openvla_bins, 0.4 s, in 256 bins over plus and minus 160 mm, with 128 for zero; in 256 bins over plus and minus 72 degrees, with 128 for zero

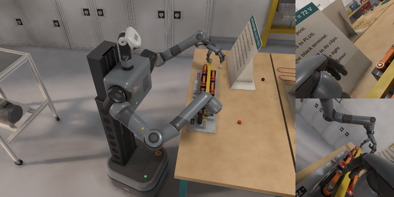R 343 60 1495, 10 56 82, 2 -83 56, 73, tips -3 3 120, 28 93 125, 6 93 125, -13 40 66. L 504 -284 1848, 23 79 57, -81 -17 56, 80, tips 34 4 122, 28 -92 124, 6 -92 125, -13 -40 67. Base. Camera 1229, -7 -73 -68

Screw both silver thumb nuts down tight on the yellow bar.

150 121 120 128 128 128 240 128 129 128 128 128 128 128 128 128 128 128 128 111 132 112 128 128 128 193 126 125 128 128 128 128 128 128 128 128 128 128 128 128 128
